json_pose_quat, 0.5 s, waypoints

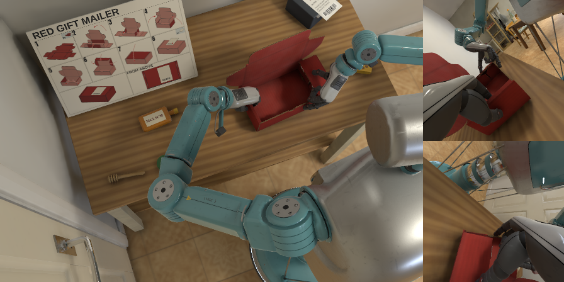R 402 -73 844, 44 31 -84, -73 67 -14, 69, tips 10 -13 121, 15 98 126, 6 44 74. L 442 112 828, 1 -19 -98, 0 98 -19, 0, tips 15 -36 124, 16 -56 124, 6 -45 63. Base. Camera 41 438 2139, 26 -13 -96, -42 -91 1
{"right": {"position": [0.402, -0.073, 0.844], "rotation": [0.275, -0.406, 0.870, 0.050], "gripper": 0.069, "thumb": [0.010, -0.013, 0.121], "index": [0.015, 0.098, 0.126], "middle": [0.006, 0.044, 0.074]}, "left": {"position": [0.442, 0.112, 0.828], "rotation": [0.004, 0.001, 0.995, -0.097], "gripper": 0.000, "thumb": [0.015, -0.036, 0.124], "index": [0.016, -0.056, 0.124], "middle": [0.006, -0.045, 0.063]}, "base": [0.000, 0.000, 0.000]}

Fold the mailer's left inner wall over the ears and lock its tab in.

{"right": {"position": [0.400, -0.072, 0.835], "rotation": [0.262, -0.404, 0.874, 0.064], "gripper": 0.054, "thumb": [0.020, -0.007, 0.123], "index": [0.015, 0.096, 0.126]}, "left": {"position": [0.443, 0.111, 0.830], "rotation": [0.003, 0.001, 0.994, -0.111], "thumb": [0.019, -0.065, 0.111], "index": [0.021, -0.031, 0.112], "middle": [0.006, -0.044, 0.063]}}
